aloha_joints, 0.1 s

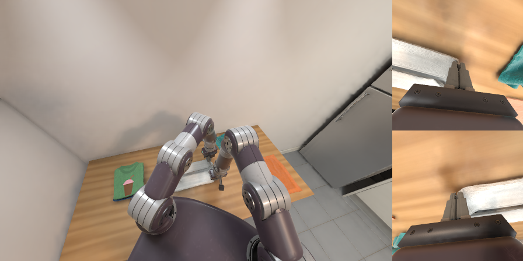R joints -35 62 1 113 -2 -3 2, 373 26 834, 9 7 -99, -56 83 0, 6. L joints -10 62 13 80 7 28 -134, 488 103 834, -7 -5 -100, 68 -74 -1, 6. Torso joints 786. Base. Head 20 48. Camera 19 28 1661, 63 23 -74, 34 -94 0
[-0.170, 1.087, 0.230, 1.393, 0.126, 0.495, -2.341, 0.07, -0.603, 1.087, 0.012, 1.972, -0.027, -0.048, 0.039, 0.06, 0.786, 0.000, 0.000, 0.000, 0.347, 0.837]

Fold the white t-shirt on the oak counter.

[-0.153, 1.007, 0.241, 1.460, 0.123, 0.500, -2.354, 0.07, -0.631, 1.021, 0.005, 2.010, -0.014, -0.010, 0.056, 0.00, 0.787, 0.000, 0.000, -0.001, 0.347, 0.837]
